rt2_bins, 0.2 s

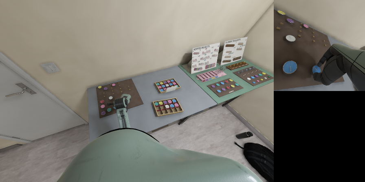R 543 -71 888, 1 -1 -100, 88 -48 2, 12, tips 19 34 148, 20 78 150, 8 53 89, -13 48 80. Base. Head -20 52. Camera 101 -26 1635, 58 -21 -79, -34 -94 0

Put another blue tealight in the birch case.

0 128 128 128 128 128 128 229 128 129 128 128 126 128 128 128 128 128 128 128 128 128 128 128 128
